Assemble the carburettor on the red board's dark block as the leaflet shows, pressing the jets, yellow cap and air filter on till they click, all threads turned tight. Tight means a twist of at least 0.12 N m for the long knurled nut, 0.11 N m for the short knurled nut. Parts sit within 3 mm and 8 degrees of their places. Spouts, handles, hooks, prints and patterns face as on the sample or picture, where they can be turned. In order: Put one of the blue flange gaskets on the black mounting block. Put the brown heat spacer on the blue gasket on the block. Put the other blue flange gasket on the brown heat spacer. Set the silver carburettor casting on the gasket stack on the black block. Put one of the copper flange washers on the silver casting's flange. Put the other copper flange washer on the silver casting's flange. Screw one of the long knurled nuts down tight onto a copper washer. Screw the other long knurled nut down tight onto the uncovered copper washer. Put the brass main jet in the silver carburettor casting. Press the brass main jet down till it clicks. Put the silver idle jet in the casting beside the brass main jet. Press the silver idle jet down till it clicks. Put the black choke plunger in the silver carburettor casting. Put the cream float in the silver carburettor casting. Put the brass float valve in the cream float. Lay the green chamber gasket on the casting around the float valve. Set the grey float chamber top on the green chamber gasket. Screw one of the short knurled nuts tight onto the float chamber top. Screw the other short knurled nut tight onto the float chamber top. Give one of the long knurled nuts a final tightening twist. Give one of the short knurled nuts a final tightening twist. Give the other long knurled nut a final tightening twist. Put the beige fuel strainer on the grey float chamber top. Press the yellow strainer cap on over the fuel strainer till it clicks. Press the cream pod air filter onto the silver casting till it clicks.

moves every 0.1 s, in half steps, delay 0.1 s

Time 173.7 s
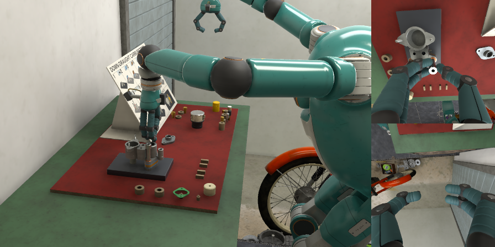C523 R528576699500600500402500518042t500470629i512529630m488529630e594546678 L477621521500600500539500592008t500514645i512491645m488487646e526560466

L502500501500614500500t500495498m500504498
L504500501500616500500i500501500m500505498
L504500499500616500500i500501500e501498498
L504500499500616500500
L504500499500614500500t500495498
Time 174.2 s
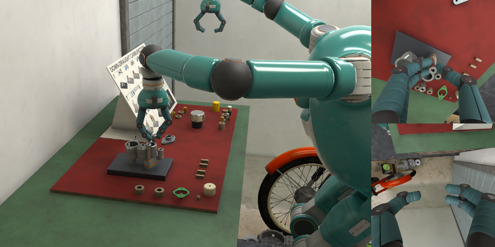C523 R528576699500600500402500518042t500470629i512529630m488529630e594546678 L478621521500600500600500509007t500514645i512491645m488487646e526560465

L503500497500606500500t500494498m500506498
L501500498500568500500
Lt500496499
L500500500500504500500t500497499i500499500m500505498
Lt500498500i500498501m500504499
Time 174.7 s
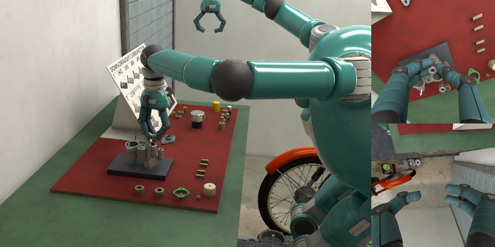C523 R528576699500600500402500518042t500470629i512529630m488529630e594546678 L479621521500600499580500440007t500513645i512491645m488487646e526561465

Lt500499500m500502500
L500500500500498500500t500499500i500499500m500501500
L500500500500494500500t500501500m500499500
L498500500500480500500t500502499i500499499m500498499
L498500500500464500500t500504500i500497500m500497500
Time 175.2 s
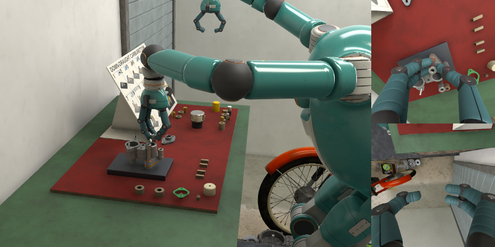C523 R528576699500600500402500518042t500470629i512529630m488529630e594546678 L479621521500600499582500443009t500514645i512490645m488485647e526561465

L496500501500432500500m500497500
L496500501500402500500i500496500
L496500501500390500500t500502500i500496501e499490504
L496500501500388500500i500496501m500499500
L496500499500386500500i500497501
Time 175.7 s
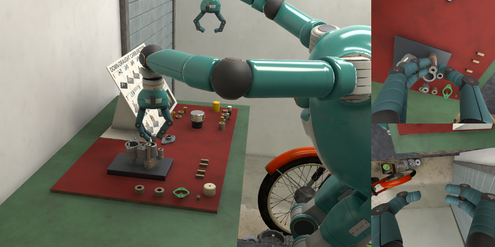C523 R528576699500600500402500518042t500470629i512529630m488529630e594546678 L478621521500600499598500518017t500518645i512485645m488482647e526560465

L495502497500386500500i500497501
L497502497500386500500
L497500497500386500500
L499500496500386500500
L499500494500386500500m500499500e501490498
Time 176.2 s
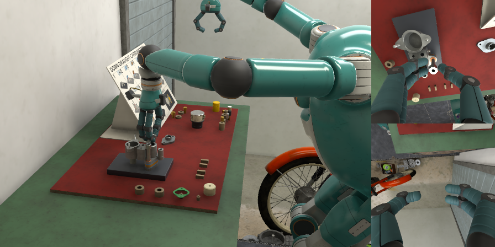C523 R528576699500600500402500518042t500470629i512529630m488529630e594546678 L477621520500600500532500595019t500519645i512482647m488482647e526560466

L501500496500386500500t500501501
L501500496500386500500
L503500495500386500500
L503500495500386500500
L503500497500386500500
